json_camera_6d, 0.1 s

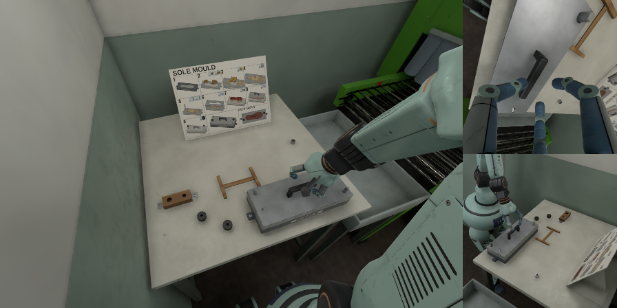R 230 76 639, -10 36 93, -29 -90 32, 47, tips 0 -31 147, 27 16 147, -27 16 146. Base. Head -19 50. Camera 1526, 0 -65 -76
{"arm": {"position": [0.230, 0.076, 0.639], "rotation": [-0.953, 0.231, -0.197, -0.286, -0.903, 0.321], "gripper": 0.047, "thumb": [0.000, -0.031, 0.147], "index": [0.027, 0.016, 0.147], "middle": [-0.027, 0.016, 0.146]}, "base": [0.000, 0.000, 0.000], "head": [-0.325, 0.869]}

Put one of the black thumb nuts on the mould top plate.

{"arm": {"position": [0.229, 0.076, 0.639], "rotation": [-0.950, 0.238, -0.202, -0.294, -0.901, 0.320], "gripper": 0.046, "thumb": [0.000, -0.030, 0.147], "index": [0.027, 0.015, 0.147], "middle": [-0.028, 0.016, 0.147]}, "base": [0.000, 0.000, 0.000], "head": [-0.325, 0.868]}
